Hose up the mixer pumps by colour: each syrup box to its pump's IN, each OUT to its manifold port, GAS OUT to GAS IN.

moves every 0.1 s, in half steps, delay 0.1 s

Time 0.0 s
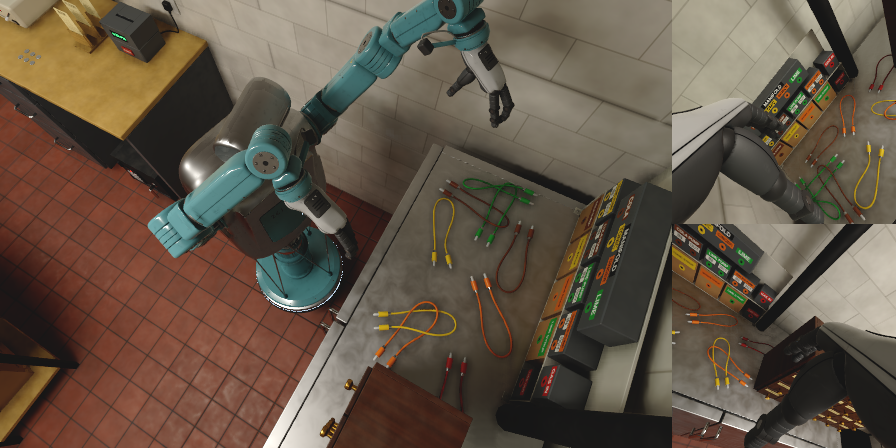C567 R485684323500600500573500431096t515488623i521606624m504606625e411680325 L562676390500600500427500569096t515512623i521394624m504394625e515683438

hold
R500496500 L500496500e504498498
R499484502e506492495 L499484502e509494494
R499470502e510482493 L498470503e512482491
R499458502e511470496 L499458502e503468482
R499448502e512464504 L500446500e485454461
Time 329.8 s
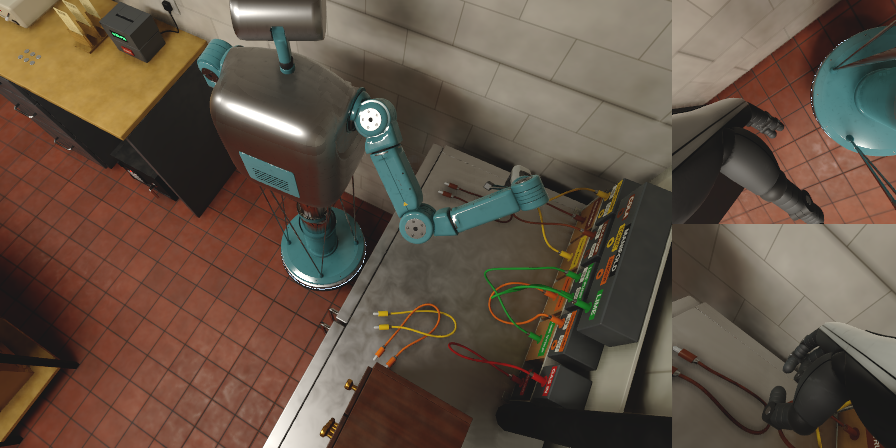C567 R603766386486599508550500587012t517528606i518566608m507544574e540754355 L414906480470566431486425435096t515512623i521394624m504394625e405789478

R438544529519494532500e464506488
R441548528517494533500e468512496
R444556528517496533500
R447564527516496532500
R453572525516496532500e477520507
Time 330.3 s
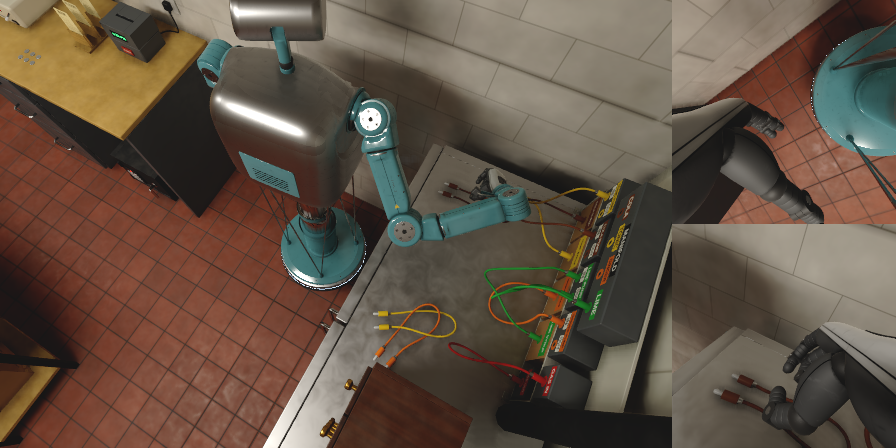C567 R587780395457588522546500589012t517528606i518566608m507544574e531759355 L414906480470566431486425435096t515512623i521394624m504394625e405789478

R459576521515496529500e482510501
R469572514511496521500e488512506
R481562508508498513500
R492538504
R499514502
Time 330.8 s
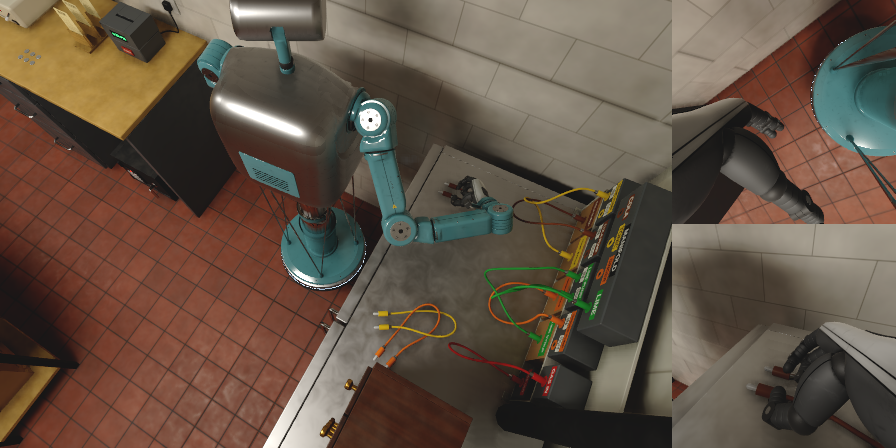C567 R579796399442576529544499590012t517528606i518566608m507544574e528762357 L414906480470566431486425435096t515512623i521394624m504394625e405789478

hold
hold
hold
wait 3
R484502488499496502500t499494500i499506500
R469506479499494502500t498489501i498511500
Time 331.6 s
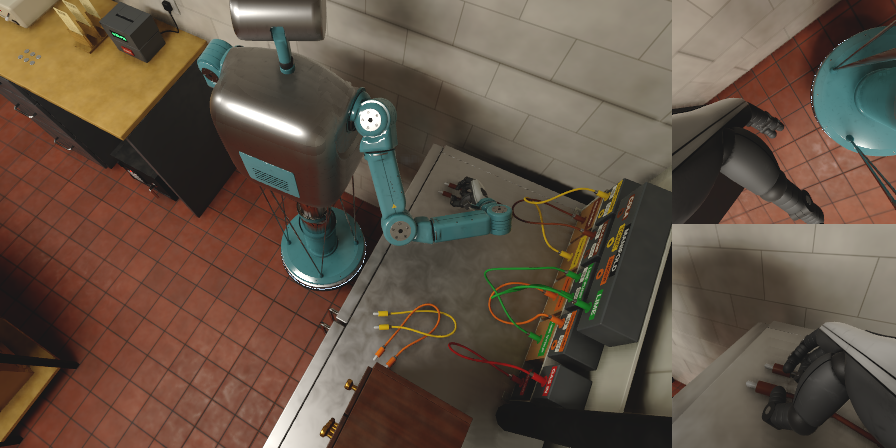C567 R579796398442577528544500590012t517528607i518566608m507544574e528762357 L414906480470566431486425435096t515512623i521394624m504394625e405789478

R473516482t498485505i498515505
R489526494500498500500t497485512i498517514
R498528499t499488513i500510512
R500522500t499493509i500506507
R496512492t500497504
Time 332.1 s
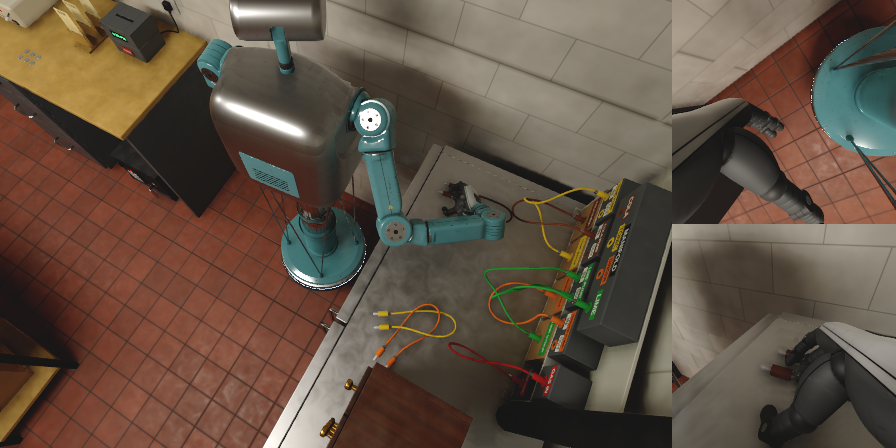C567 R574802395441576526541500591043t514507619i515587621m507544574e525763357 L414906480470566431486425435096t515512623i521394624m504394625e405789478

R494502485i500501501
R490502480t498499500
R492502481t498500498i500497497
R493502490t499503498i500496500
R496504499t500512498i501487500m500500498
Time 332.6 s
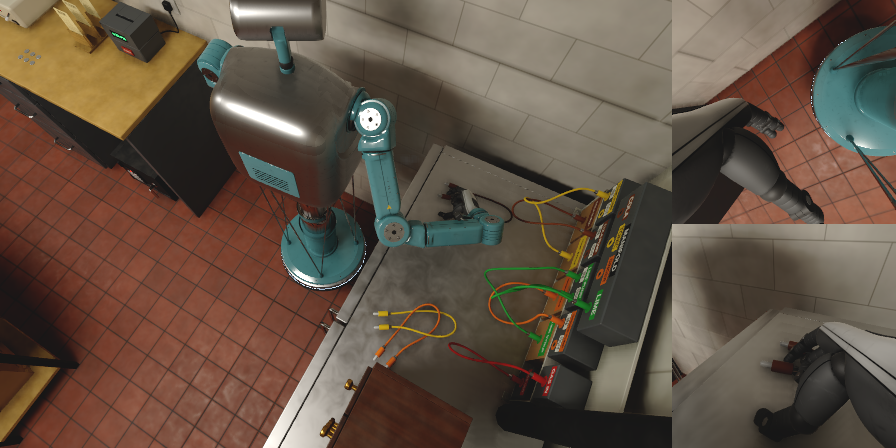C567 R573802392441577526541500591042t516508621i515586621m507544574e523762356 L414906480470566431486425435096t515512623i521394624m504394625e405789478

R498506506t502524495i502476497m500500497
R497508508t503534490i503465489m500500497
R497508508t504533488i504467486m500500497
R497506508t502519490i503483488m500500497
R497506508t499504493i501493490m500500504
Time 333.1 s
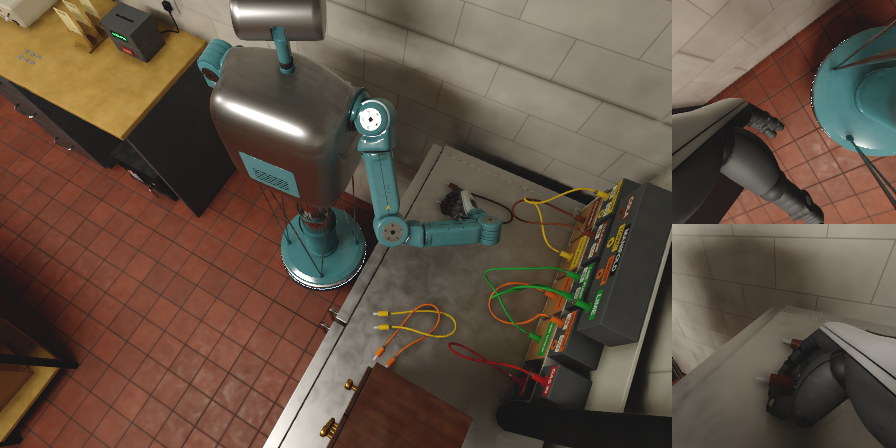C567 R572804393441576526541500591002t518534615i521559616m507544570e523763357 L414906480470566431486425435096t515512623i521394624m504394625e405789478

R498506509t499511488i499490489
R500506507t498507488i500495491
R501506506t499508488i500495492
R501504506t500502491i500501493m499500502
R504504505t501502493m499500503
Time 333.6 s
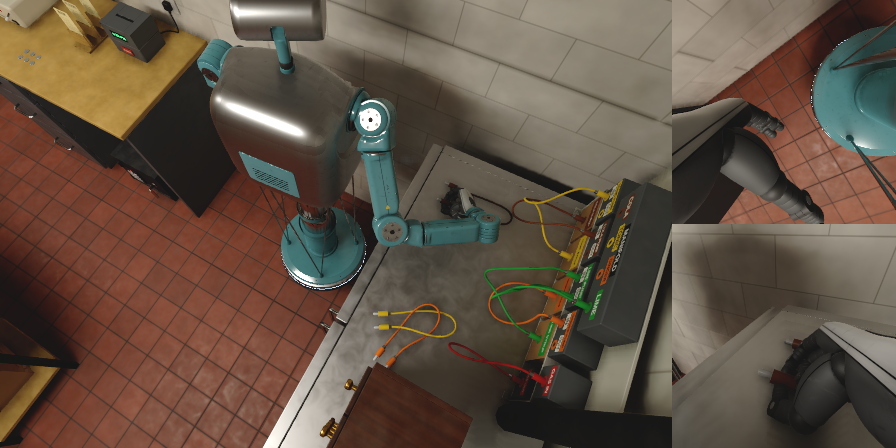C567 R572805395441577526541500591003t516534606i518559607m507544572e522764358 L414906480470566431486425435096t515512623i521394624m504394625e405789478

R504504505t500495497i498506497
R501502506t500494498m500500504
R501502506t500491500i498507501
R501504506t501497504i499501504m500500502
R501504506t501501504i500499503m500500499
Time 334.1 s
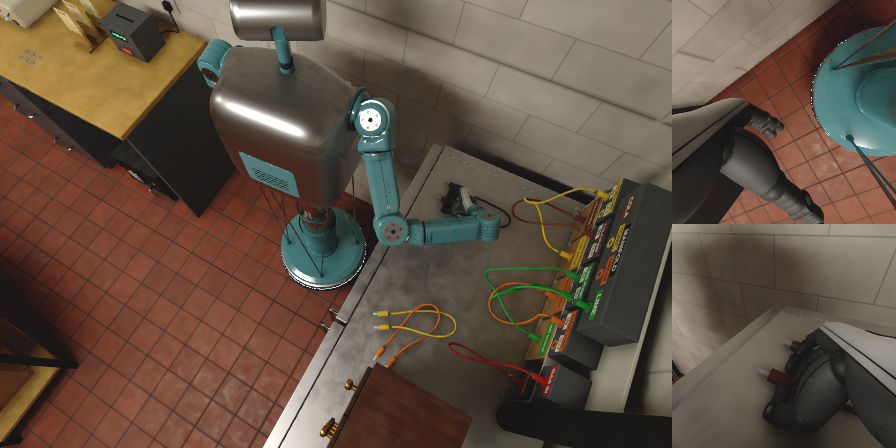C567 R573805397441577526541500591013t517528601i518568604m506543575e523764358 L414906480470566431486425435096t515512623i521394624m504394625e405789478

R501502506t501511500i501490498m500500497
R500504503t501519494i503483492m500500497
R500506500t501516494i502487493m500500497
Rt499494503i499506504m500500502
Rt499492503i499508504m500500503
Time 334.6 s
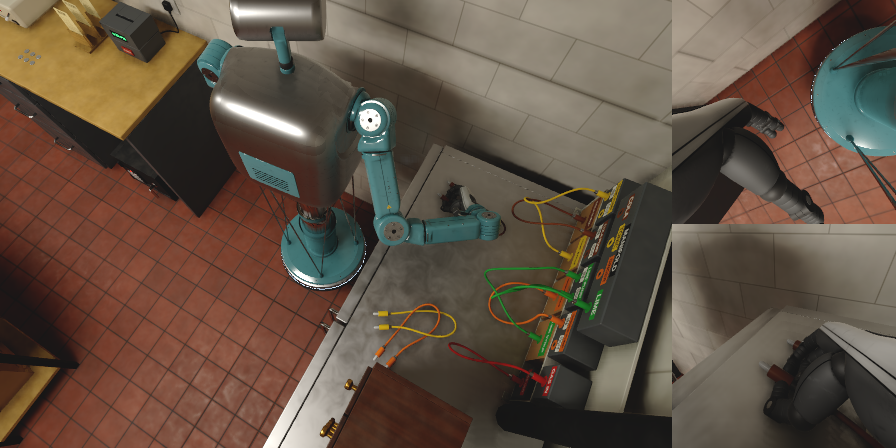C567 R573806397441577526541500591003t519534604i518560604m506544571e524765358 L414906480470566431486425435096t515512623i521394624m504394625e405789478

Rt498491503i498508504
Rt499495502i499504502m500500504
hold
R500504500t499499500i500500501m500500501
Rt500503499i501497499m500500498
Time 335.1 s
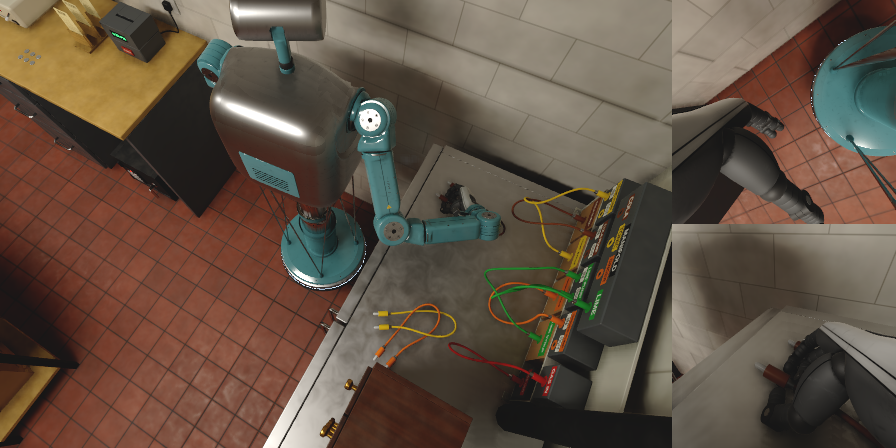C567 R573806397441577526541500591014t518526607i517566608m506543575e524765358 L414906480470566431486425435096t515512623i521394624m504394625e405789478

Rt500506498i501494498m500500497
Rt500510496i501491496m500500497
Rt501514494i502488494m500500497
R500496500t501512496i502491496m500500497
R500488500t500507498i501495498m500500497
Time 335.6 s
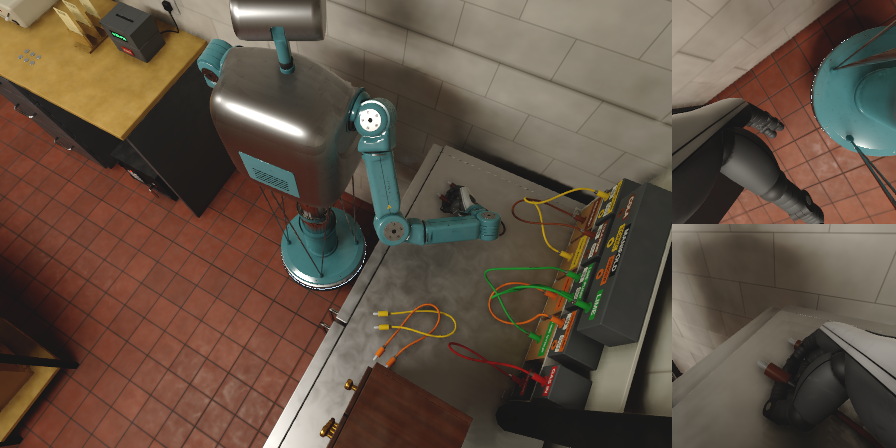C567 R573806397441577526541500591004t519533604i519559605m506544571e524765358 L414906480470566431486425435096t515512623i521394624m504394625e405789478

R500476500t500507498i501494498m500500497
R500464500t500504499i500495499m500500497
R500456500m500500497
R500454500m500500497
R500468500t500505498i501494498m500500497
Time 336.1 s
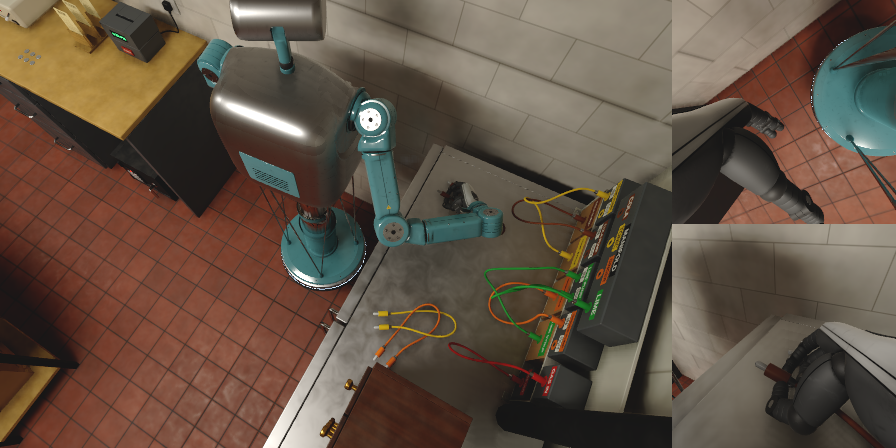C567 R573798397441577526541500591003t518534605i518560607m506544567e523762356 L414906480470566431486425435096t515512623i521394624m504394625e405789478

R500486500m500500497
hold
hold
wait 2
R502500501
R503500500 B500501500
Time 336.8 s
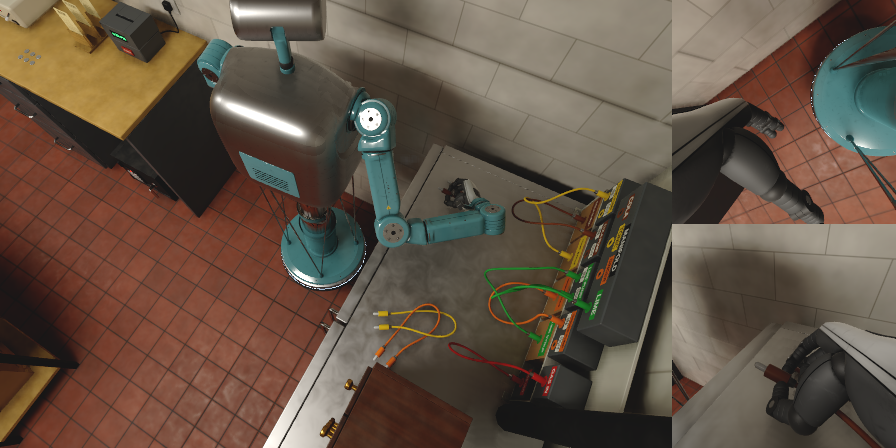C567 R573795397441576526541500591003t517534605i518560608m506544563e523762356 L414906480470566431486425435096t515512623i521394624m504394625e405789478

R507500498 B500503500
R508500496 B500504500
R511498496 B500506500
R515500494 B500508500
R518500493 B499509500
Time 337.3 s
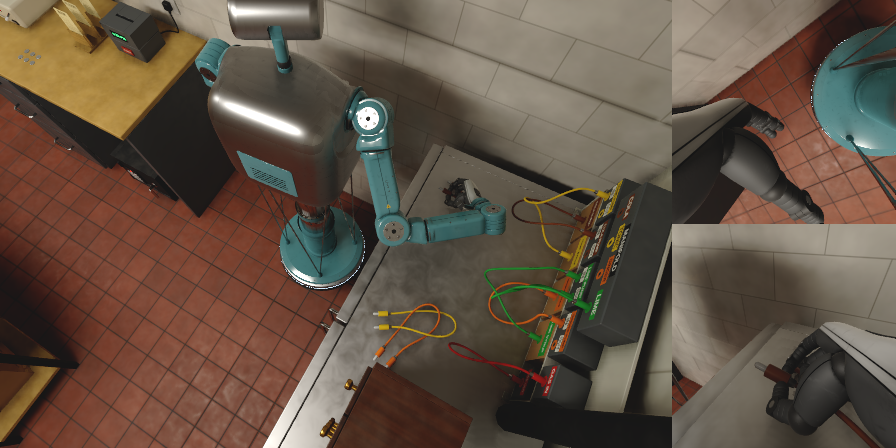C567 R573795397441576526541500591003t517534605i518560608m506544563e524761357 L412906481470566431486425435096t515512623i521394624m504394625e403789479

R518500493 B499510500
R522500491 B499512500
R526500489 B499513500
R527500491 B499514500
R528500489 B499515500
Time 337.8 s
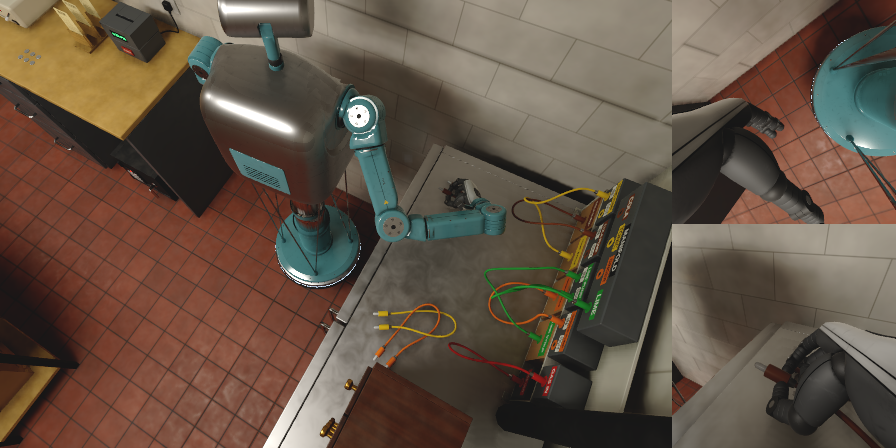C567 R573795397441576526541500591003t517534605i518560608m506544563e524760360 L405906483470566431486425435096t515512623i521394624m504394625e396789482

R528500489 B499515500
R528498489 B499515500
R530500487 B499516500
R531500486 B499516500
R530500487 B499516500
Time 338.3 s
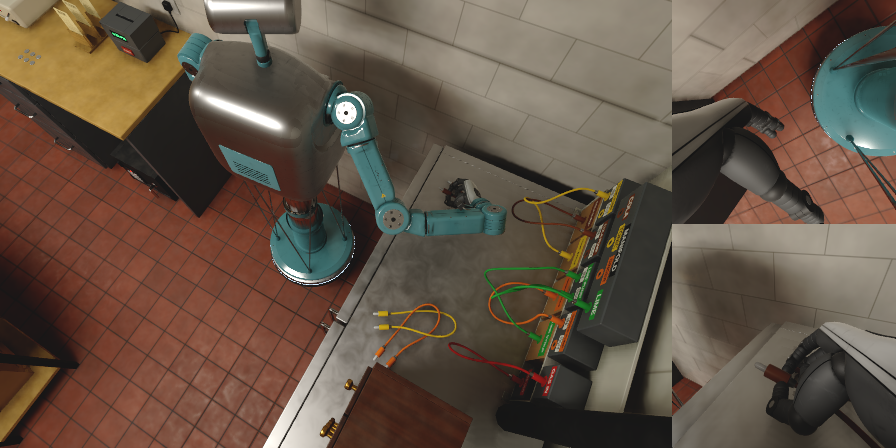C567 R573795397441576526541500591003t517534605i518560608m506544563e524757365 L397906487470566431486425435096t515512623i521394624m504394625e388789485

R531500489 B499516500
R530500490 B499516500
R528500489 B499515500
R526500489 B499514500
R526500489 B500513500
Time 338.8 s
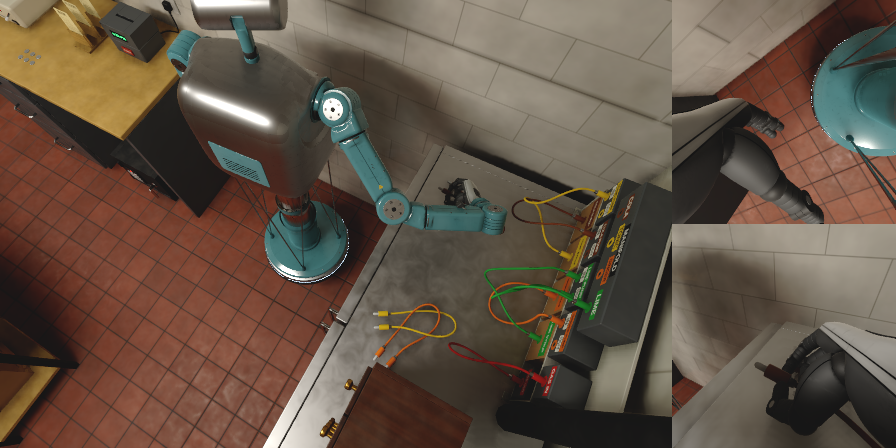C567 R573795397441576526541500591003t517534605i518560608m506544563e524754369 L390906490470566431486425435096t515512623i521394624m504394625e382789488

R524500491 B500511500
R520500493 B499510500
R518500493 B499509500
R513500492 B499508500
R512500494 B500507500
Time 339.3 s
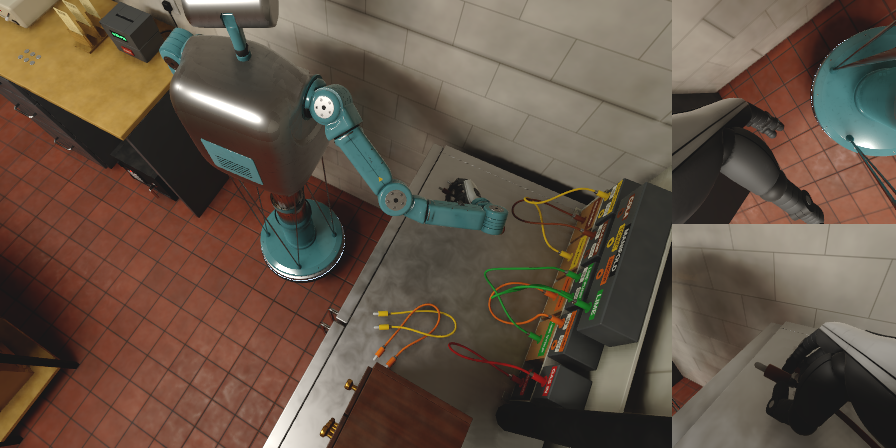C567 R573795397441576526541500591003t517534605i518560608m506544563e526750375 L384906492470566431486425435096t515512623i521394624m504394625e375789490

R510500497t502505499i501493497m500501499 B500505500
R507500498 B500503500
hold
hold
hold
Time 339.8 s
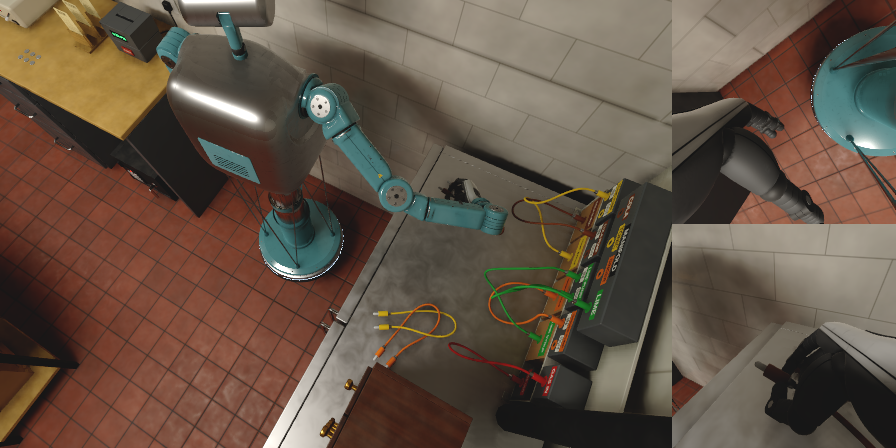C567 R573795397441576526541500591004t518533606i518559608m506545562e526749376 L383906493470566431486425435096t515512623i521394624m504394625e374789491

hold
R504484498502512501500e488494486
R506468495503526502500t501507497e472492471
R506464495504532501500e461500468
R504468495506536502500
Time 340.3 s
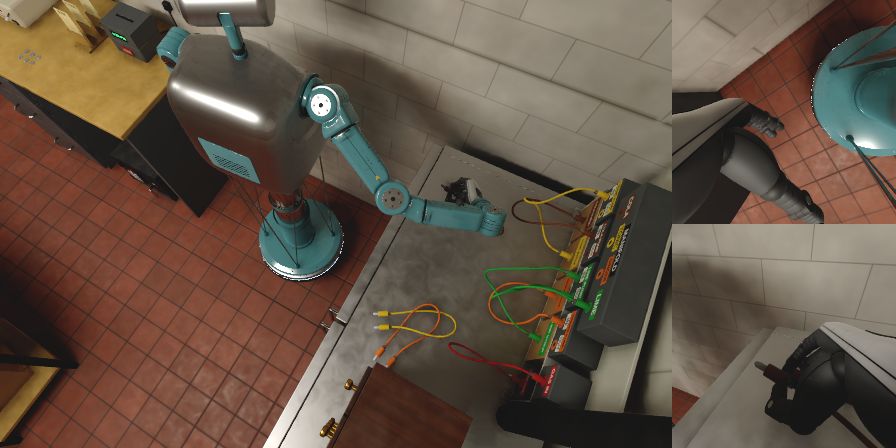C567 R574790397445576536554499584004t518533606i518559608m506545562e521749372 L383906493470566431486425435096t515512623i521394624m504394625e374789491

R505470496506536502500
R505470496506536502500
R505472496506536502500e456522489
R504472495506536502500
R504472495504536501500
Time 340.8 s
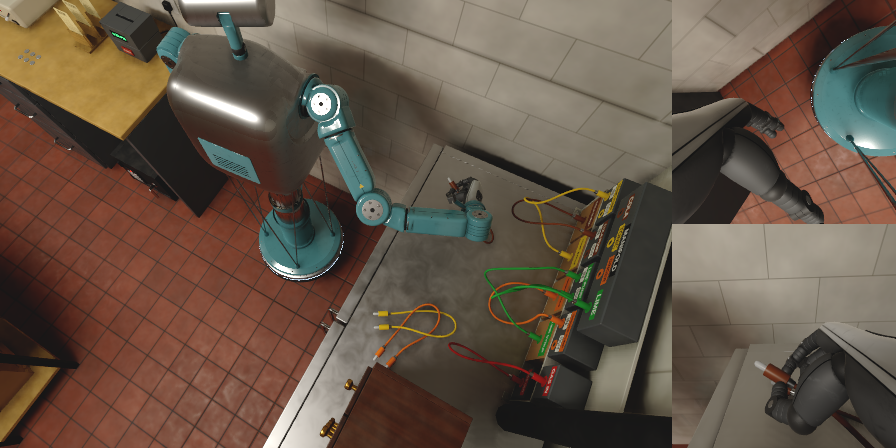C567 R576781397460572556579497561004t518533606i518559608m506545562e509753368 L383906493470566431486425435096t515512623i521394624m504394625e374789491

R504474495506536499500
R504476498506536499500
R504476498506536499500
R504474498506536499500
R504474498506536499500
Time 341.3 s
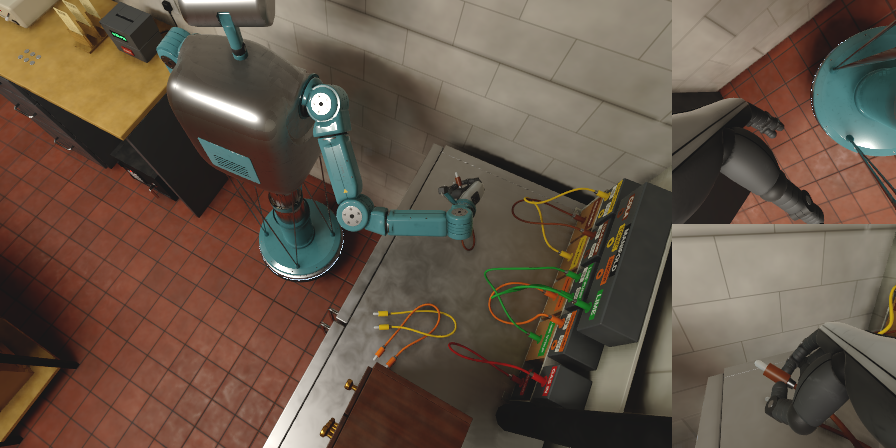C567 R578774396481570569595494532004t518533606i518559608m506545562e496758366 L383906493470566431486425435096t515512623i521394624m504394625e374789491

R504476498506536499500
R504476498507536498500
R504476498505534496500
R504476498505534496500
R506478499505536496500
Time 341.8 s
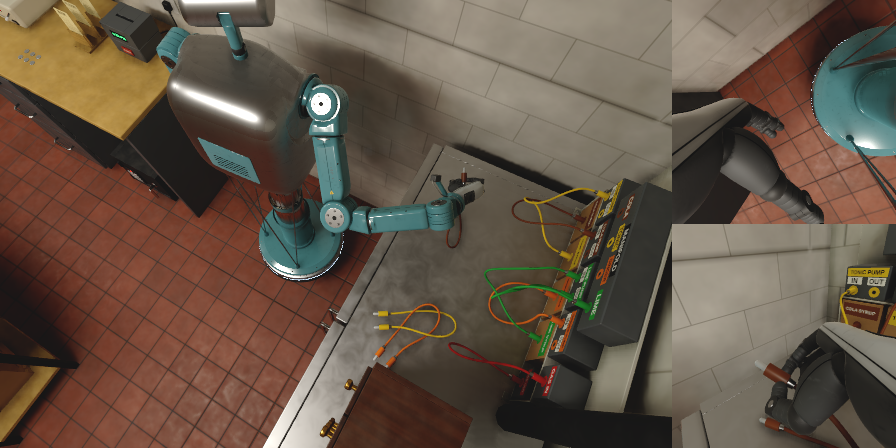C567 R580768396506566575600491499004t518533606i518559608m506545562e485761368 L383906493470566431486425435096t515512623i521394624m504394625e374789491

R506478499505536496500
R504478501505536496500
R504478501504536498500
R506478502502536497500
R507478500504536495500t501508496i502493496
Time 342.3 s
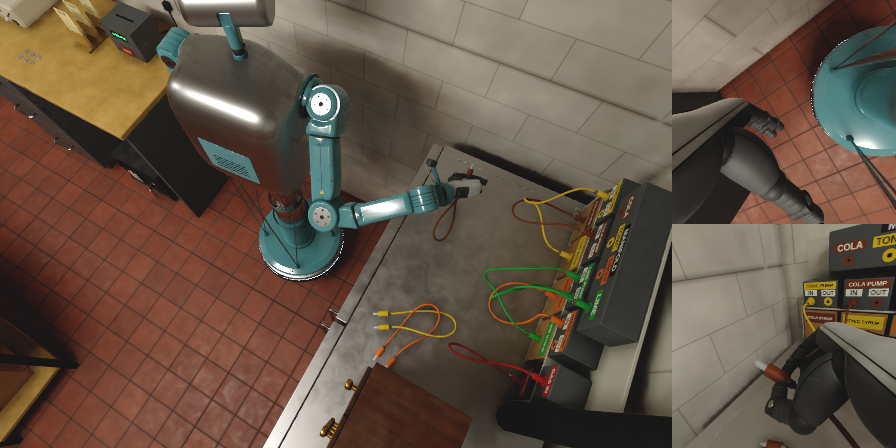C567 R583762396533563570593489466004t518533606i518559608m506545562e477764370 L383906493470566431486425435096t515512623i521394624m504394625e374789491

R507478500504536495500t500507497i501494497
R507478500504534495500
R507478500504536495500
R509478502502536494500
R509478502501536496500
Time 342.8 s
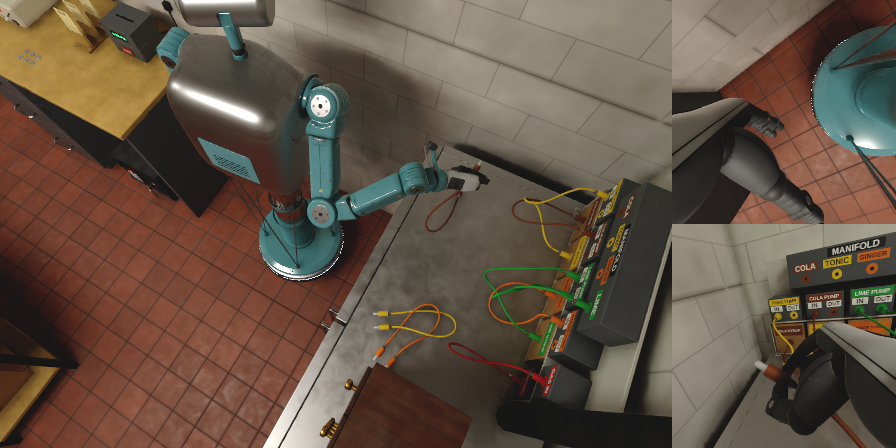C567 R586755396557559557577486437004t517534606i518559608m506545562e478772377 L383906493470566431486425435096t515512623i521394624m504394625e374789491

R512478501501536496500
R513478500501536496500
R513478500499536494500
R512478501499536494500
R513478502499536494500e551514536
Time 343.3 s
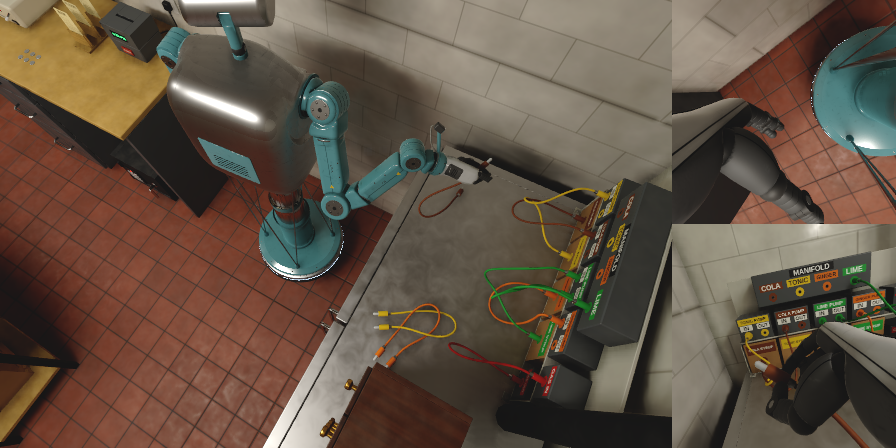C567 R589749395576555535551484416004t517534606i518559608m506545562e489779388 L383906493470566431486425435096t515512623i521394624m504394625e374789491

R514478501499536494500e556508532
R516478499499536494500e560504533
R517478500499536494500e562500534
R519478502498536496500e563494533
R520478500498538496500e563490530
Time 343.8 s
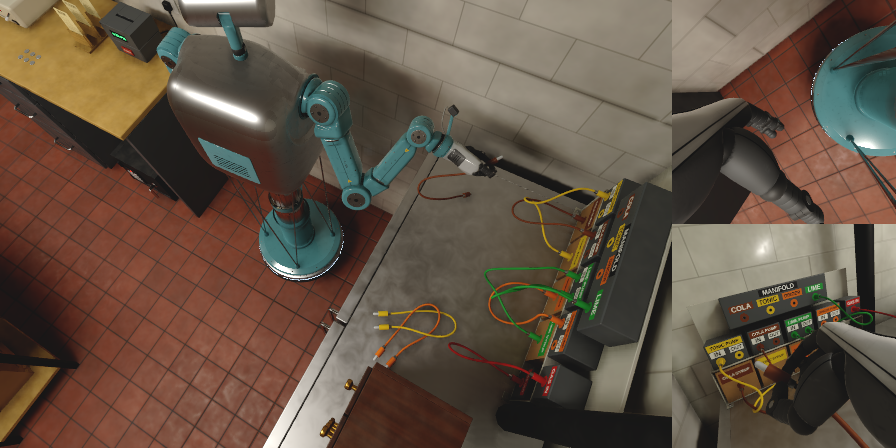C567 R594743394585551508520482404004t517534606i518559608m506545562e504780397 L383906493470566431486425435096t515512623i521394624m504394625e374789491

R521478498498536496500
R524476498496534495500
R524476498495532496500
R516484499498520499500
hold
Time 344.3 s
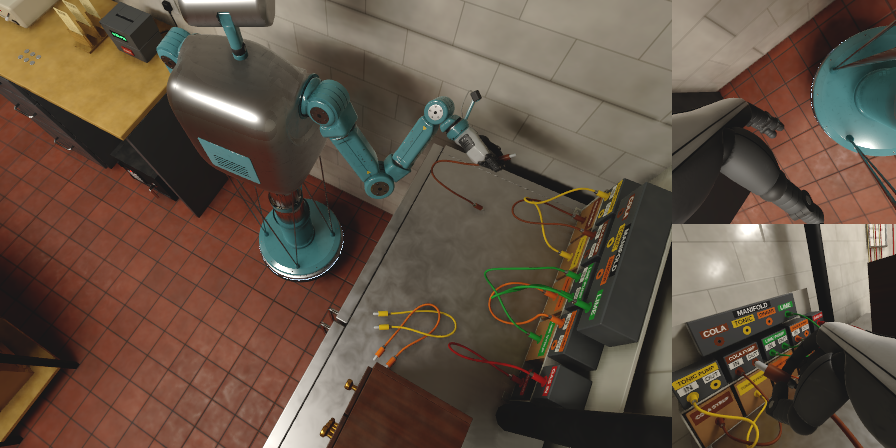C567 R600738393586548482491479403004t517534606i518559608m506545562e519776403 L383906493470566431486425435096t515512623i521394624m504394625e374789491

hold
hold
hold
hold
R499502502
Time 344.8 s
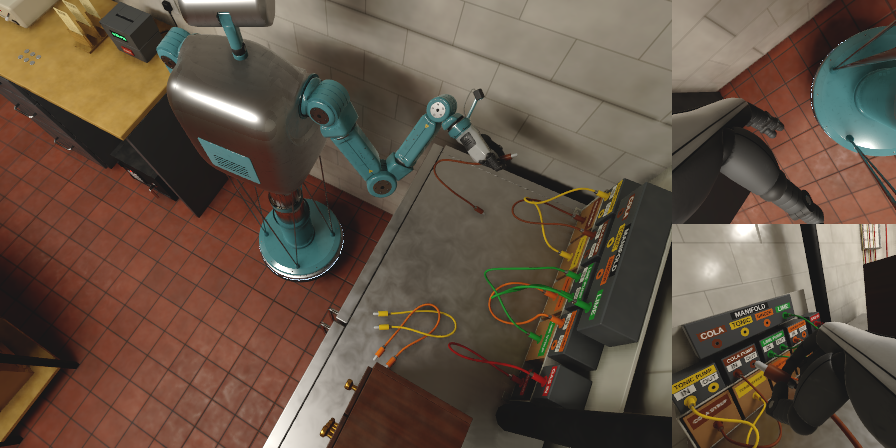C567 R600738393586548482491479403004t517534606i518559608m506545562e519776403 L383906493470566431486425435096t515512623i521394624m504394625e374789491

hold
hold
hold
hold
B500496500
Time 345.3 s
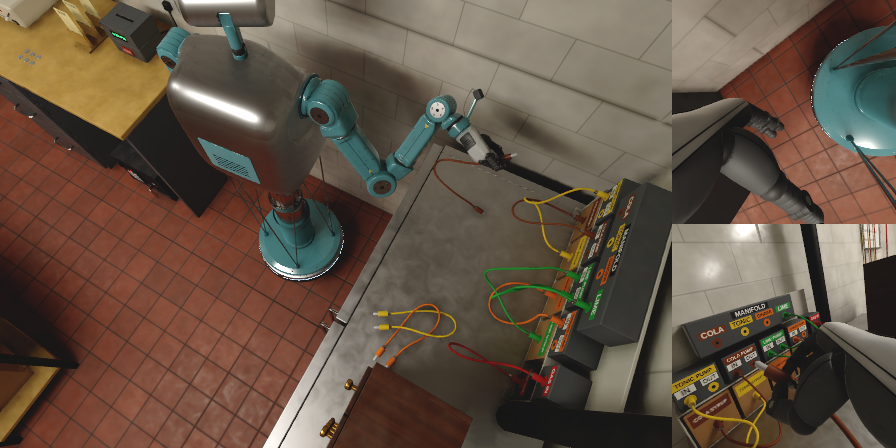C567 R599738393586548482491479403004t517534606i518559608m506545562e519776403 L383906493470566431486425435096t515512623i521394624m504394625e374789491

B502485500
B504469500
B506456500
B507449499
B507448499
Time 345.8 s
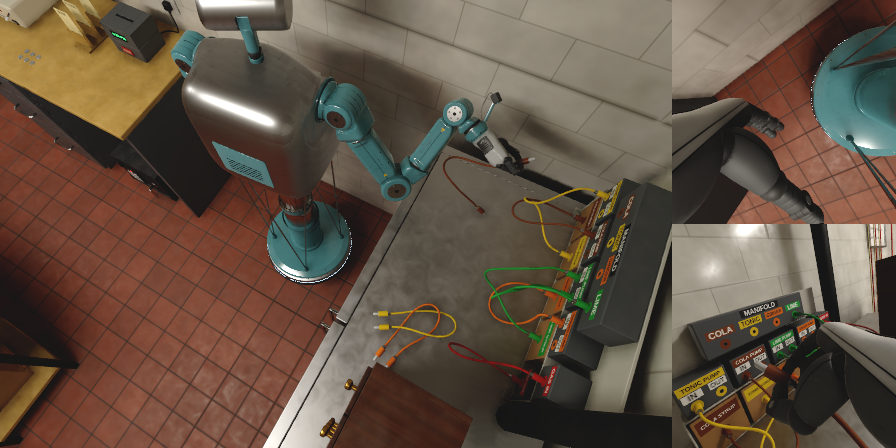C567 R617738387586548482491480403004t517534606i518559608m506545562e536776397 L400906487470566431486425435096t515512623i521394624m504394625e391789485

B506454500
B504465500
B502480500
hold
hold
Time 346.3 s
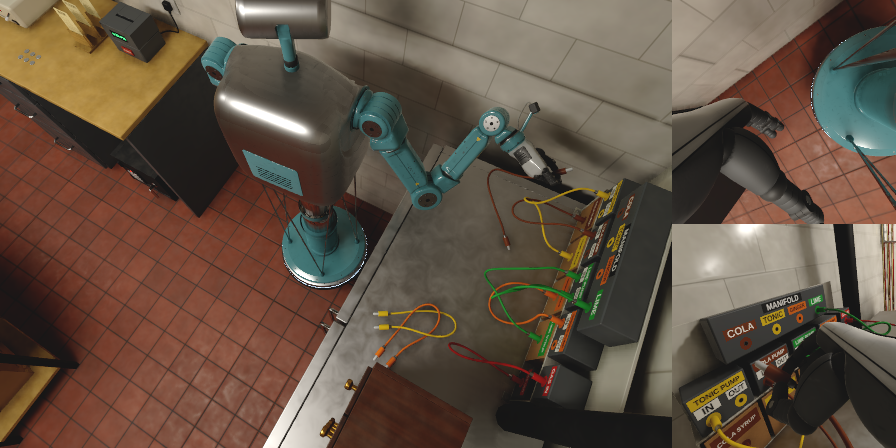C567 R633738381586549482491480402004t517534606i518559608m506545562e551776392 L416905481470566431486425435096t515512623i521394624m504394625e407789480

hold
hold
hold
hold
hold
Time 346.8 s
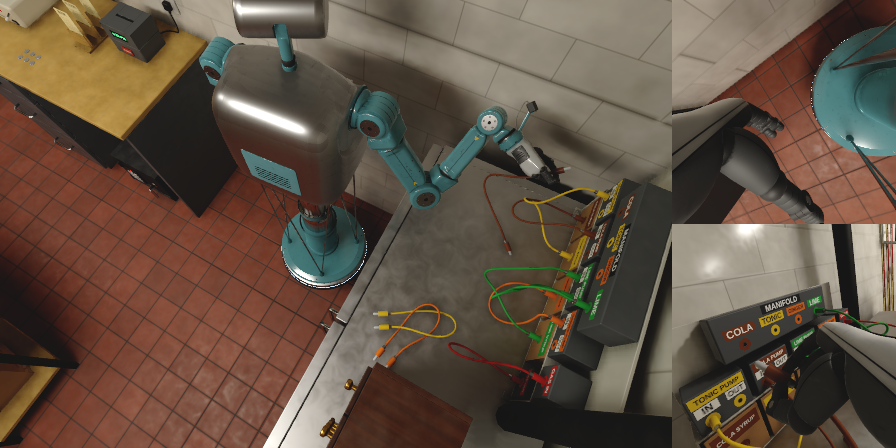C567 R632738382586548482491480403004t517534606i518559608m506545562e551776392 L415906482470566431486425435096t515512623i521394624m504394625e406789480

hold
hold
hold
hold
hold
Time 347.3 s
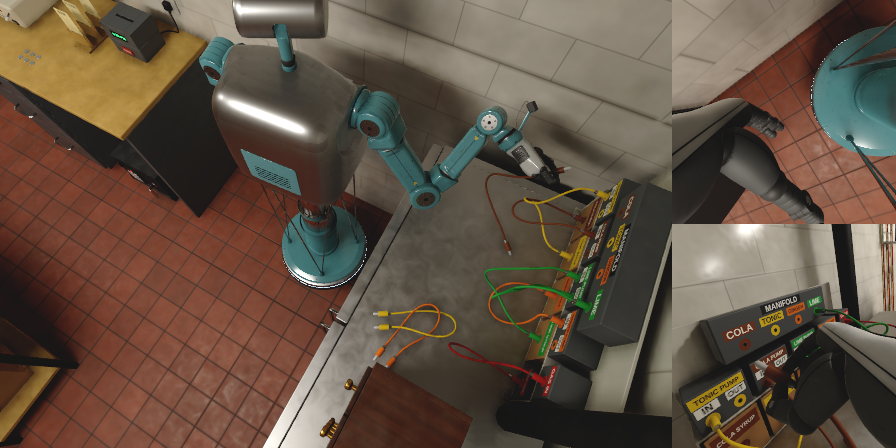C567 R631738382586548482491479403004t517534606i518559608m506545562e551776392 L415906482470566431486425435096t515512623i521394624m504394625e406789480

Rt502507497
hold
hold
hold
hold
